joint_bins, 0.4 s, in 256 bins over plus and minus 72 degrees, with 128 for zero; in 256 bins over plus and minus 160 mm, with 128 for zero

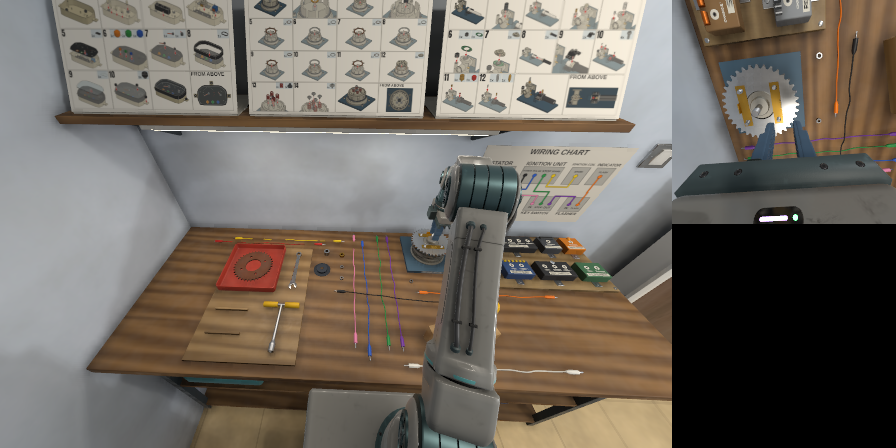R joints 13 45 -7 77 5 59 -108, 647 -176 165, 0 0 -100, -100 4 0, 26. Torso joints 591. Base. Head 2 41. Camera 8 153 761, 75 3 -66, 4 -100 0

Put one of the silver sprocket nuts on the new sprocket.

114 117 126 142 128 126 151 59 128 128 128 128 128 128
